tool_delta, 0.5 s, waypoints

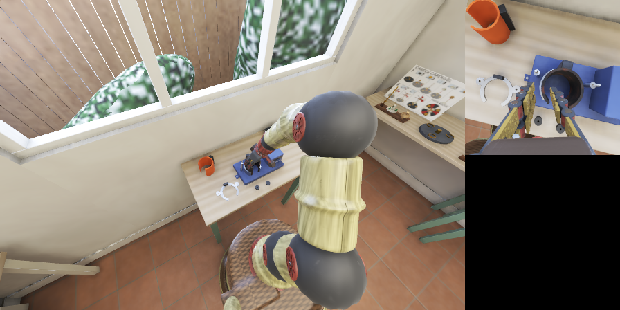R 99 767 515, -22 95 24, 72 -1 69, 29. Camera 923, 0 80 60, 100 0 0

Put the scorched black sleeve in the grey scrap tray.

R492499549500500500500
